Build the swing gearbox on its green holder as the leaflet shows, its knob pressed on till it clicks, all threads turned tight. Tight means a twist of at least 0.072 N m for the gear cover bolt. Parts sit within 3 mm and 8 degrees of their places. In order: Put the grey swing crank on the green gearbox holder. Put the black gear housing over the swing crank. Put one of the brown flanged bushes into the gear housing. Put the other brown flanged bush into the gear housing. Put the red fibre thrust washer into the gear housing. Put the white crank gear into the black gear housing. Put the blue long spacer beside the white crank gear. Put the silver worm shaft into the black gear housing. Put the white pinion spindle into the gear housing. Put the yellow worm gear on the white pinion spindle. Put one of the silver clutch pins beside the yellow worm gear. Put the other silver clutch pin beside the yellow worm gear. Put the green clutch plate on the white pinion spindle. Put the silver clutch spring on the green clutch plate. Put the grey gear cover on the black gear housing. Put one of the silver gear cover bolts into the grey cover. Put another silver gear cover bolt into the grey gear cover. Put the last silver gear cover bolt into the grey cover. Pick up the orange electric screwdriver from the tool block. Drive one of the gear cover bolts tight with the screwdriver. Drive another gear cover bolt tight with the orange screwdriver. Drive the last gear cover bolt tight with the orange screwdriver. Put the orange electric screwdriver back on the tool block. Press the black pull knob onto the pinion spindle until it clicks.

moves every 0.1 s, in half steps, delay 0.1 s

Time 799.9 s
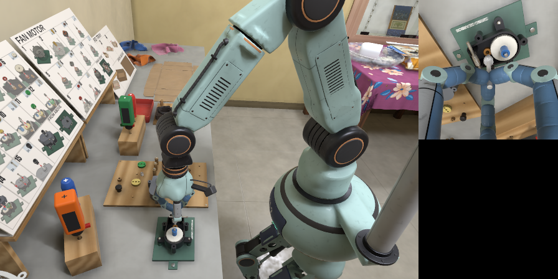C537 R487643360499600499426499433001t500493632i508505632m492504632e541514377

R500528500
R500520500
R500512500
R500506500
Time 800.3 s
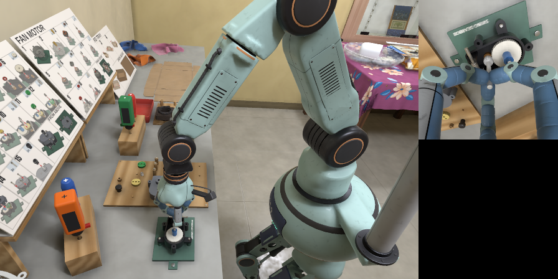C537 R487648360499600499426498433001t500493632i508505632m492504632e537517376

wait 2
Rt500503498i495497496m505498497
Rt500501499i498499499m502499499
Rt500499500i501501500m499500500
Rt500497500i503502500m497502500
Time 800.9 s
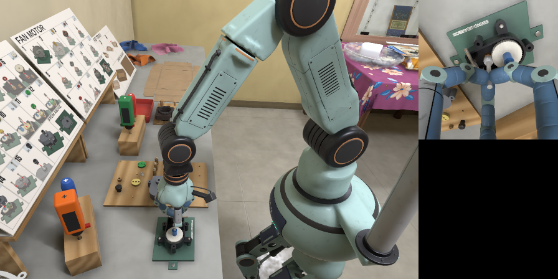C537 R487649360499600499426498433002t500492632i509505632m492504632e537517376

Rt500495500i504503500m496503500
Rt500491500i507504500m493504500
Rt500494500i504502500m496503500
hold
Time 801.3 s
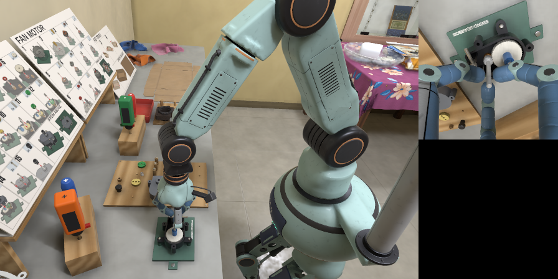C537 R487649360499600499426498433015t500485632i514508632m487507632e537517376

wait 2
R500498500i500500501
R500486500
R500474500
R500470500
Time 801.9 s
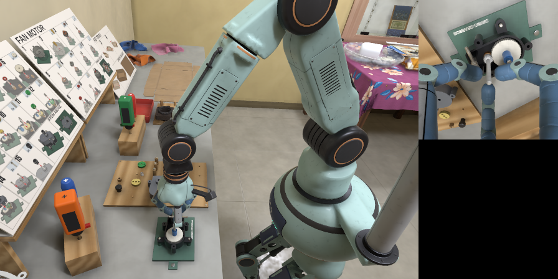C537 R487647360499600498426498433018t500483632i515509633m486508632e538516376

R500476500
R500486500
hold
hold
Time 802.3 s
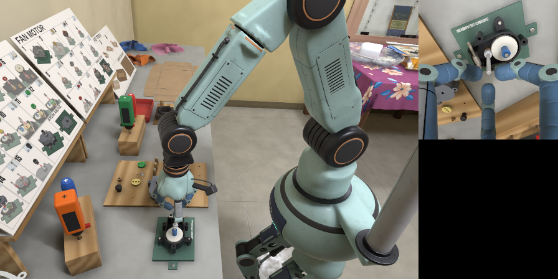C537 R487642360499600499426498433018t500483632i515509633m486508632e542514377

hold
R495490507500514500500t500491501i507504500m492505501
R487482514500528500500
R480486522500534500500m493504500
R477496529500534500500
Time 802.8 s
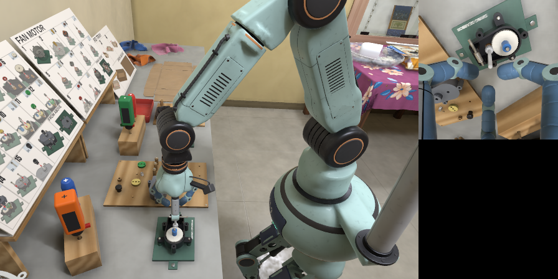C537 R485640362499600499417498444032t500476633i520512633m479512633e542513378

R474500531500536500500
R474502531502536499500
R475502530502534499500
R475500530501536502500
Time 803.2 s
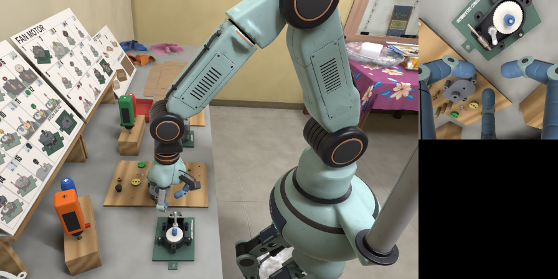C537 R480640368499600499406499465035t500474633i522513633m478513633e540515380

R475500530501536502500
R475500530500534500500
R475500530500536500500
R475500530500536500500
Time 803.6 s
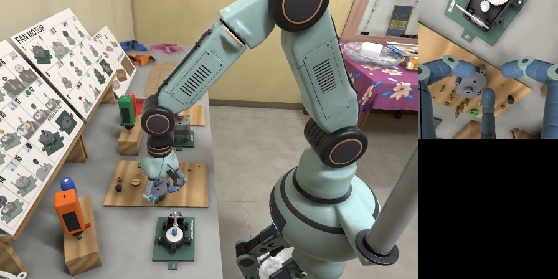C537 R474640375499600499400499495035t500474633i522513633m477513633e536517382

R475500530500534500500
R474500528502534499500
R474500528502536499500
R475500530500536500500
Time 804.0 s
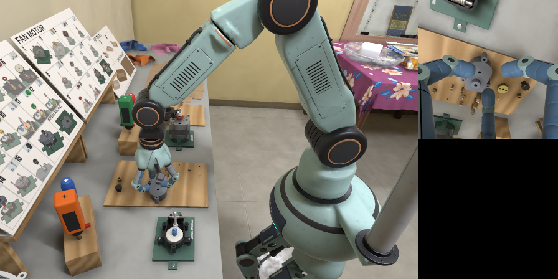C537 R469640381499600500402499519035t500474633i522513633m477513633e533519384

R475500530500534500500
R474500531501534502500
R475502530501534502500
R475502530500536500500
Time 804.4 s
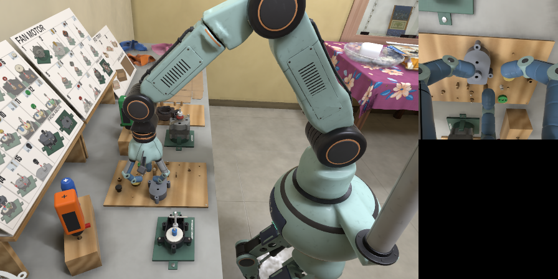C537 R464640388499600500410499544035t500474633i522513633m477513633e530521387

R475500530500536500500
R475500530500534500500
R475500530500534500500
R475500530500536500500
